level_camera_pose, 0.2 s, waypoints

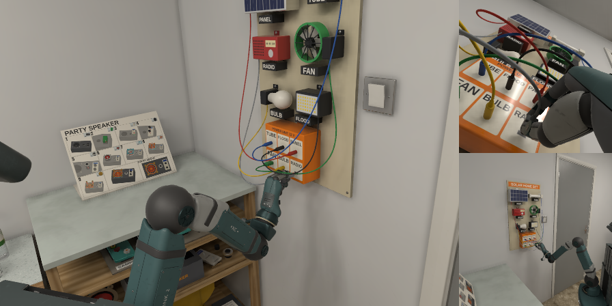R 140 471 990, 63 -5 78, -1 -100 -6, 0, tips 15 39 124, 16 58 125, 7 45 63. Base. Camera 1454, -3 36 93, 100 7 0
R535618498563495578499400494000t500500500i500500500m500500500 B500500500

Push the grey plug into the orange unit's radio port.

R536618498562492578498400491000t503517493i503483493
